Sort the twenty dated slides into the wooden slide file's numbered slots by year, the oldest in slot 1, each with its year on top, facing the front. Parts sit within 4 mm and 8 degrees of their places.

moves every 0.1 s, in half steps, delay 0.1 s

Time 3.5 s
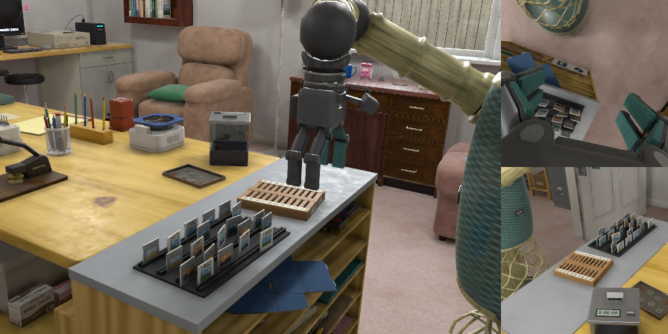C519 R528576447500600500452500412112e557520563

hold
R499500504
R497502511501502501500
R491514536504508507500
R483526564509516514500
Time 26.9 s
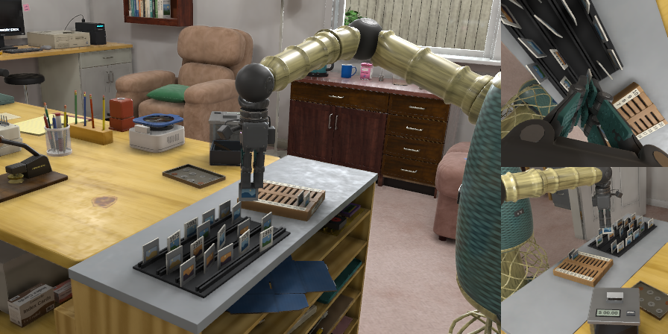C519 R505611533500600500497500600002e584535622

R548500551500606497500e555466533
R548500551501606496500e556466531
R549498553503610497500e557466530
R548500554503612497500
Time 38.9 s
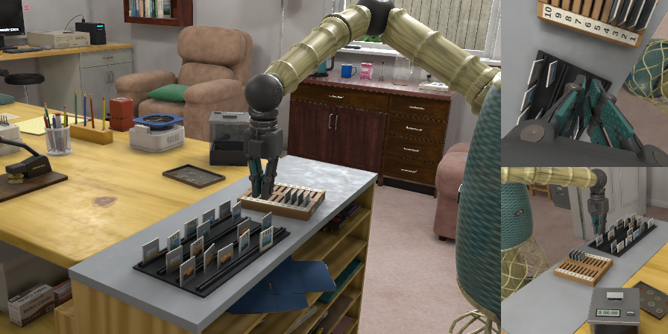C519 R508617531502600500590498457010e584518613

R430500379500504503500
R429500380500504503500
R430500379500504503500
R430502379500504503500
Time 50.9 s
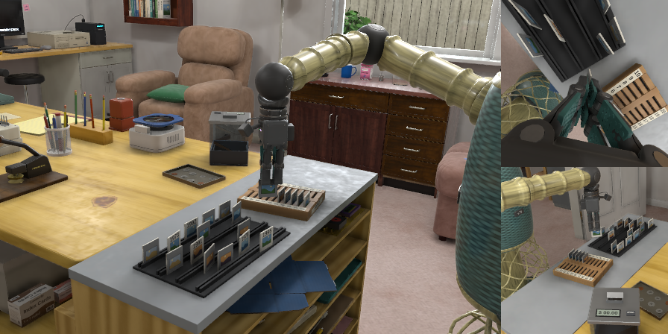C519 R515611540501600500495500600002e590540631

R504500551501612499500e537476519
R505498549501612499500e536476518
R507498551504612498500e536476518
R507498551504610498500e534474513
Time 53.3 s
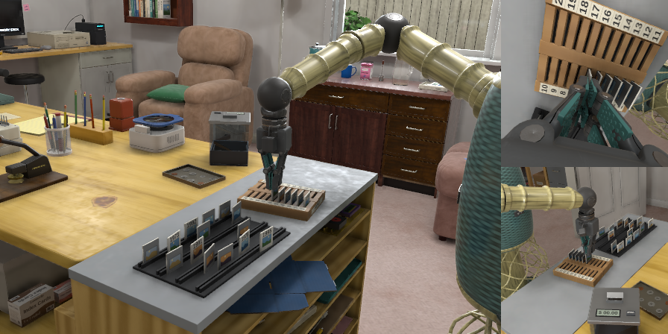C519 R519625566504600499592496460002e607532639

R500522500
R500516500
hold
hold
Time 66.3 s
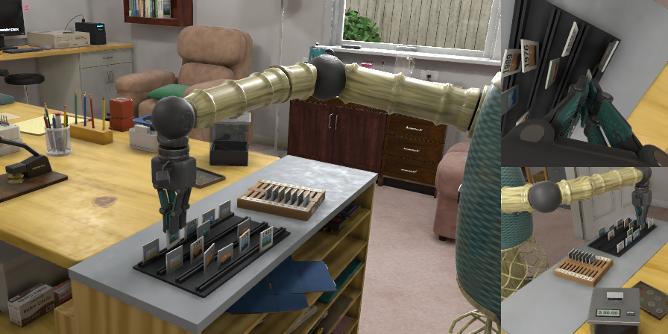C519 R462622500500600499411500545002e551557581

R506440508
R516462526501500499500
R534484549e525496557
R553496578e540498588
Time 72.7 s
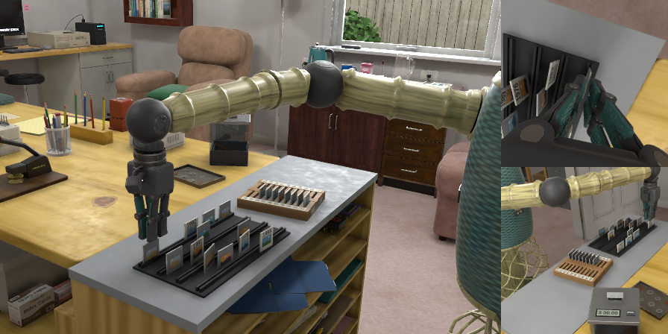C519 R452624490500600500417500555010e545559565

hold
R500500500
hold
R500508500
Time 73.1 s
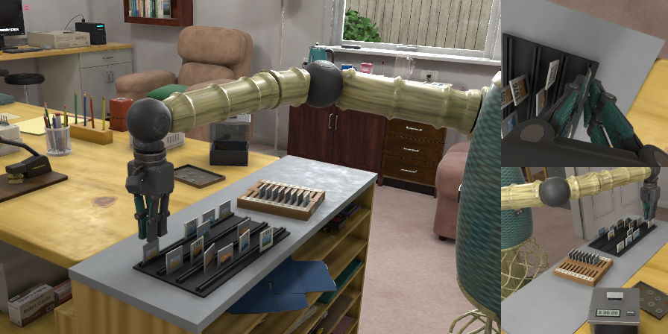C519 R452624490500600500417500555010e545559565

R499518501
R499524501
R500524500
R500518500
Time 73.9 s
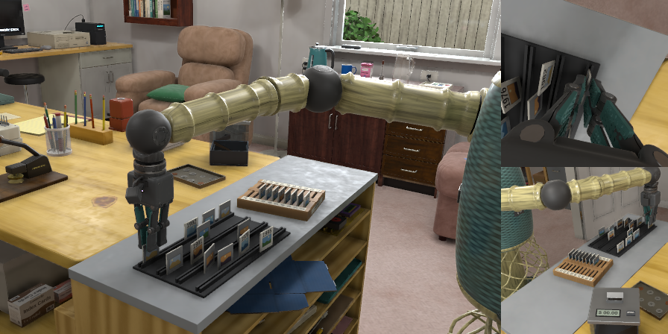C519 R452630490500600500417500555010e545562565

hold
R500500500500500500490
hold
hold
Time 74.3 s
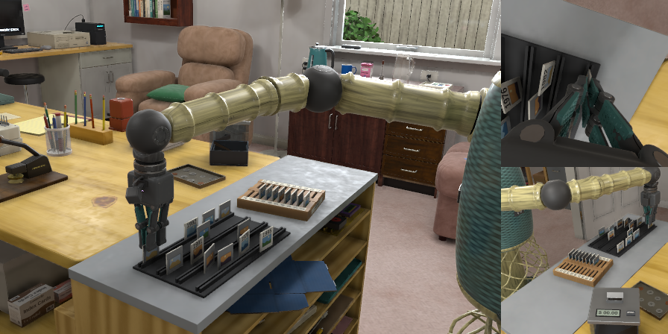C519 R452630490500600500417500555002e545562565

hold
hold
R500494500
R500486500
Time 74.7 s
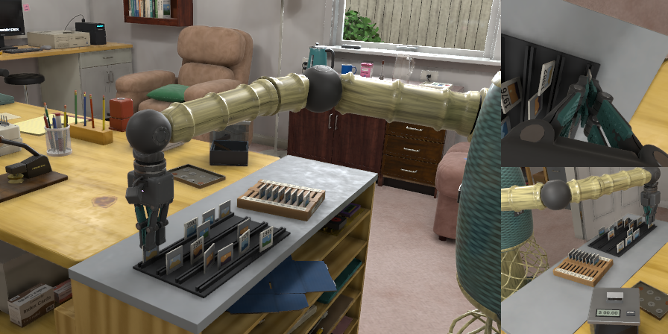C519 R452630490500600500417500555002e545562565

R500464500
R500438500
R501426501500502500500
R504430504501506499500
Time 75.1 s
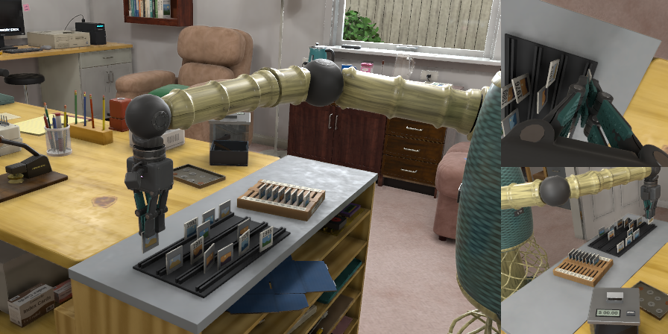C519 R452618490500600500417500556002e546556565

R513454518501520499500
R526478539500540500500
R541494564500564500500e532456574
R553498586499584499500e542438587
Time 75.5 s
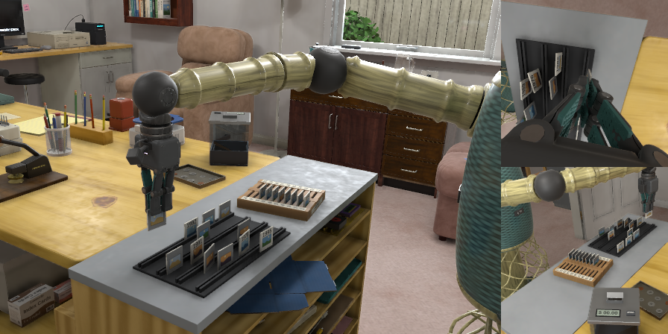C519 R456612496500600500431500573002e548551570

R560498593499594499500e549448596
R565500597500598497500
R565500600500602497500
R566500602500606497500
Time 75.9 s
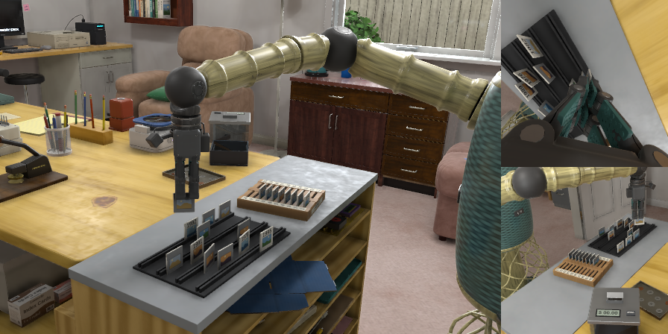C519 R469612516500600500495500600002e559540590

R568498603500606497500
R568500606501608496500
R568500606501608496500
R568500603501608496500e580464573
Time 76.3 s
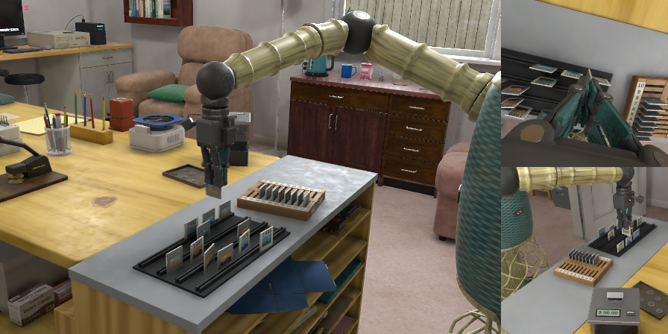C519 R484611538501600499568500574002e574530609

R569498607501610496500e584466571
R571502609503610497500
R566504602503604497500
R556514583503588497500
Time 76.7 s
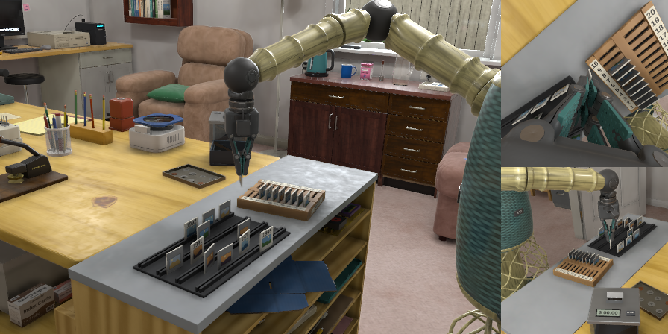C519 R499612560502600499600498502002e592522624

R541520564503566497500
R522520538501538499500
R509512517501518499500
R503506503
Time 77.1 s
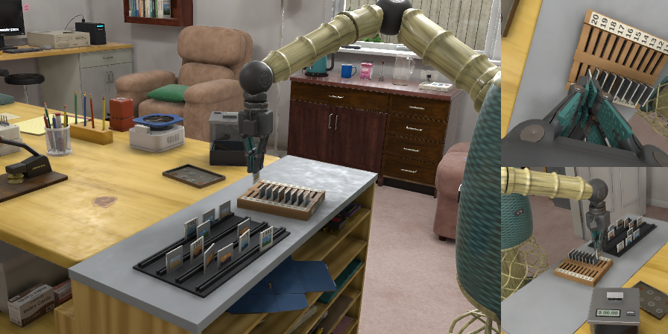C519 R507615572503600498592497461002e603518630

hold
R500500500500500500500
hold
R500502500
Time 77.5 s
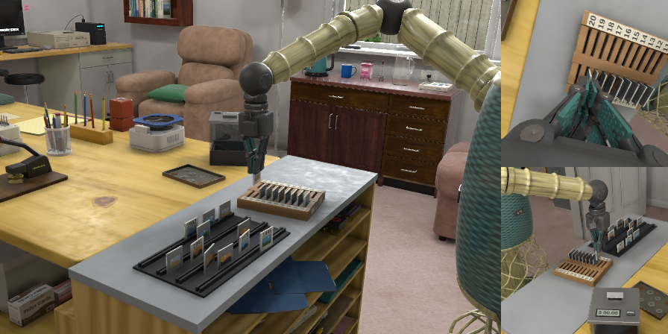C519 R507616573503600499591497459002e603518630

R498514496
R500528494
R500538497e492520506
R501538499499500501500
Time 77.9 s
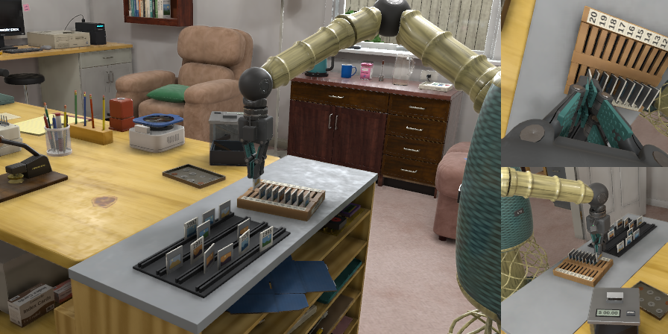C519 R507620572503600499591497460002e602519630

R501536499
R501530499
R500526500
R500518500
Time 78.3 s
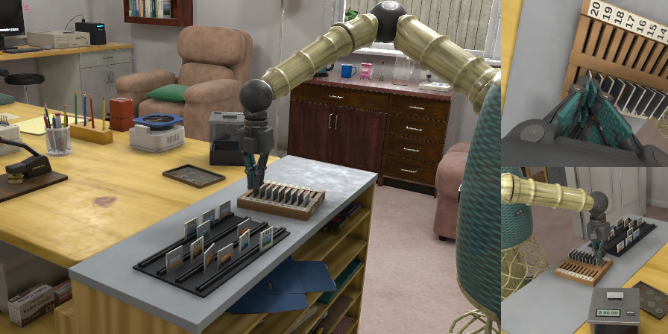C519 R507628572503600498591497459002e600523631

R500508500
hold
hold
R500500500
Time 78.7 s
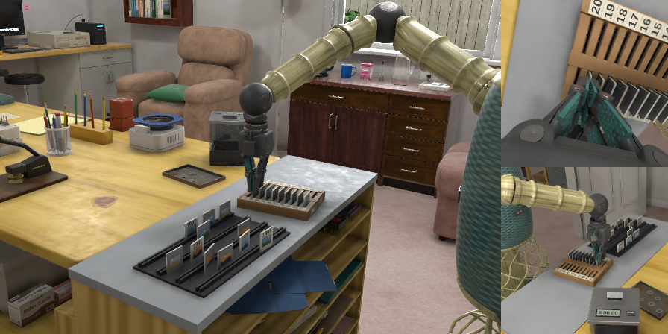C519 R507629572503600498591497460002e600524631

hold
hold
hold
R500500500500500500510
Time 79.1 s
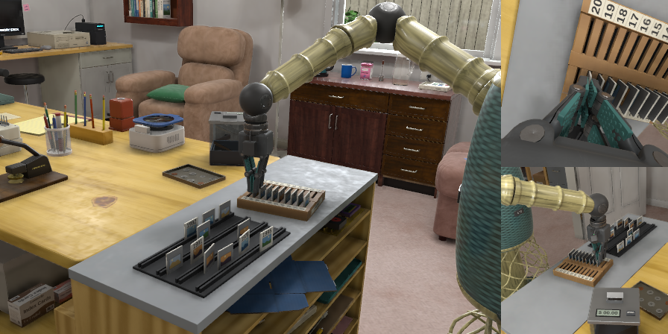C519 R507629572503600498591497460002e600524631

R500500500500500500504
hold
R501494499
R500486497
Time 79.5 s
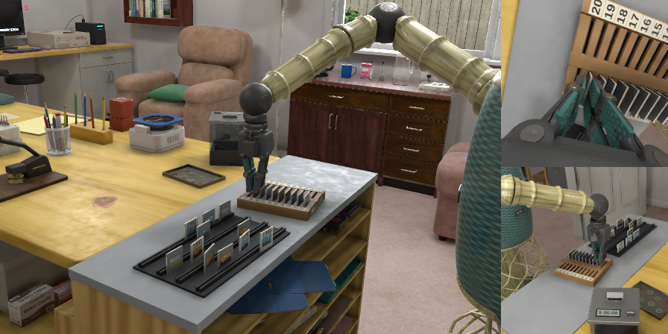C519 R507629572503600498591497460010e600524631

R498468496
R498448496
R494448478
R486464448
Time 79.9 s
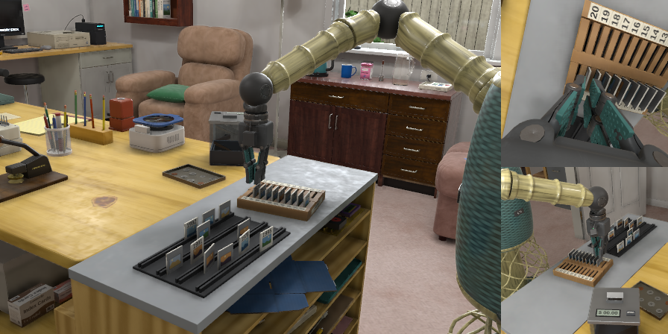C519 R507621571502600498591497459010e601521630

R475484416501498499500
R469494388e433492437
R467500372501498501500e426496427
R464500369500498503500
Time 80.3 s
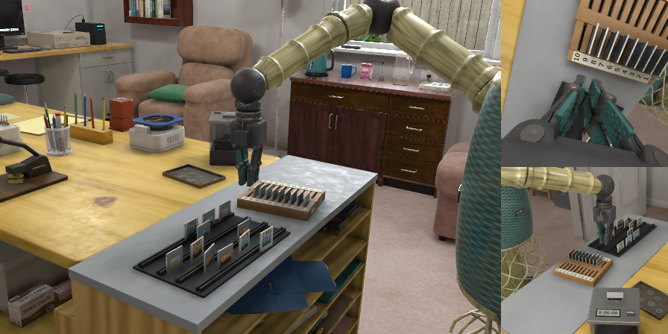C519 R501617551503600499592497460010e592517621

R464500366500496503500
R464500369
R464502366
R463502365500498503500
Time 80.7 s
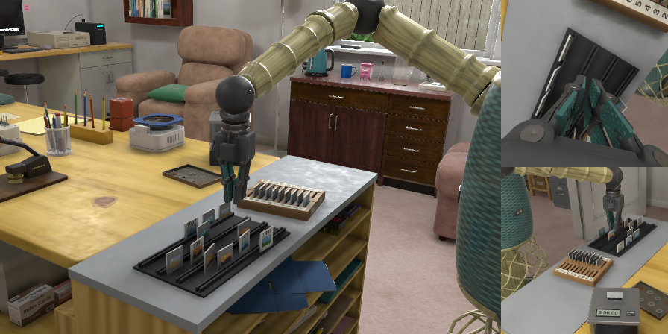C519 R493617522502600499593498462010e576516601

R463504365e439516398
R466506368500498503500e444522400
R467516381
R471528397499498501500
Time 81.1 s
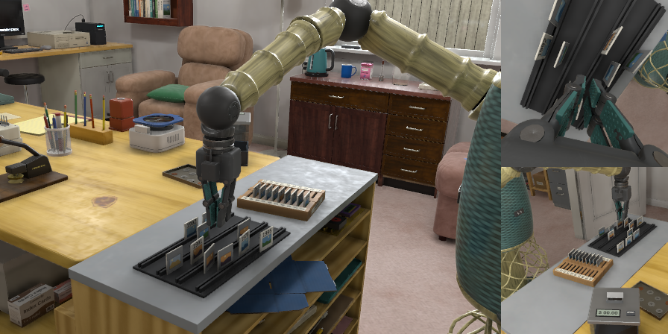C519 R485618494501600500593499464010e563519579

R481530430499498501500
R489520468
R497508492
hold
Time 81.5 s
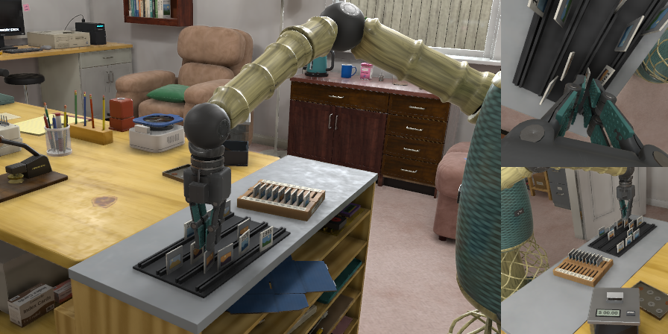C519 R481623481501600500594499465010e556524566

hold
hold
hold
R500512500
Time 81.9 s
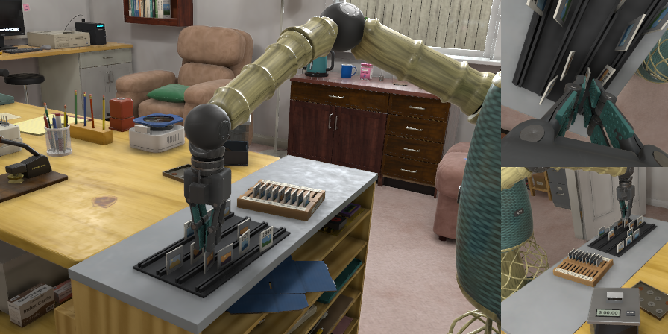C519 R481624481500600500594499465010e556524566

R499522499501498501500
R499526499
R500522500
R501514501
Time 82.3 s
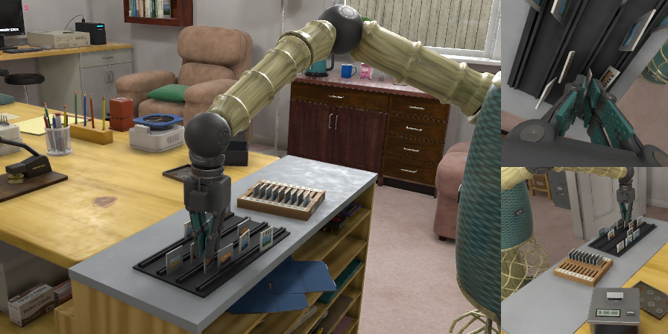C519 R481628481500600500594500465010e555526565

hold
hold
hold
R500498500500500500490
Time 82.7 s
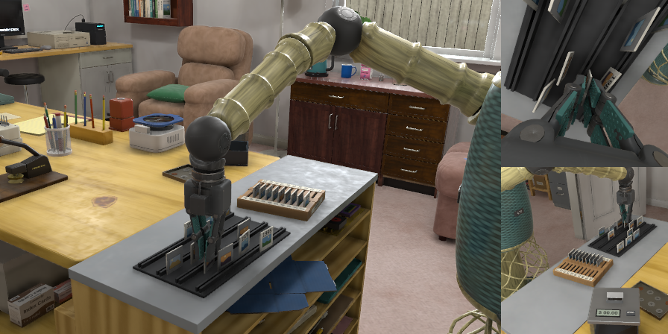C519 R481629481500600500594500465010e554527565

hold
R500500500
hold
R500500500
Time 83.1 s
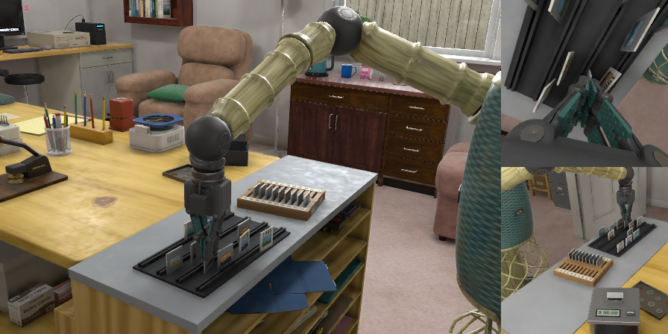C519 R481629481500600500594500465002e554527565

R500492500
R500480500
R500456500
R500434500
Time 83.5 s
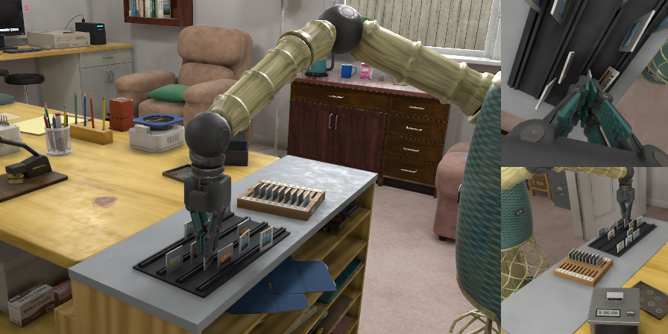C519 R481626481500600500594500465002e555526565

R501428501500498500500
R503438508500492500500
R508460532499470499500
R514482560500444497500
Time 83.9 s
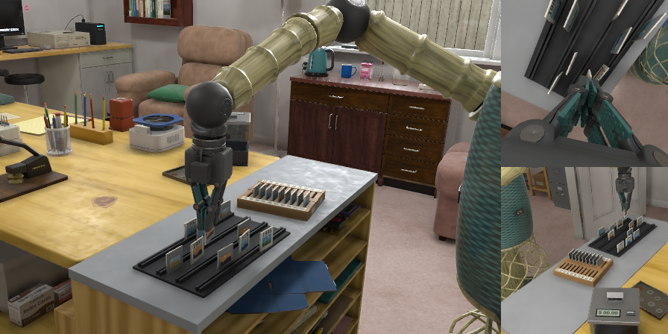C519 R481612482499600500596501471002e558519567

R519496587499422499500
R522500601499408499500
R525500607500402497500
R525500604500402497500
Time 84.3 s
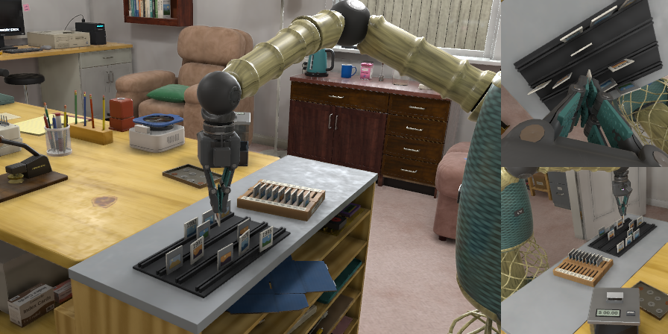C519 R486611502500600499595500530002e563523585

R524500603500404500500
R522500601499406499500
R524500600499406499500
R524500600499406499500e547540584
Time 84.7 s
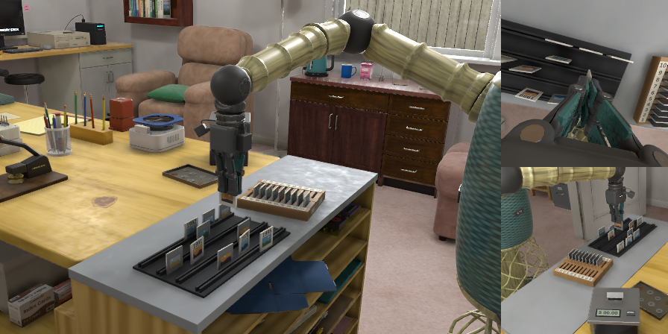C519 R491611524501600499552500586002e572530606

R524498597499408499500e549536577
R521498597500408500500e550532569
R521500594500410500500e548546568
R522500596499410499500e551550568
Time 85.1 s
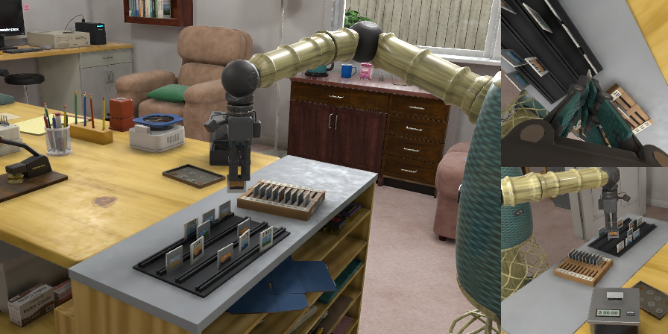C519 R497611546501600499485501599002e584537623

R521502594499412499500e550542558
R521504594499412499500
R521510586499418499500
R518520580497424500500
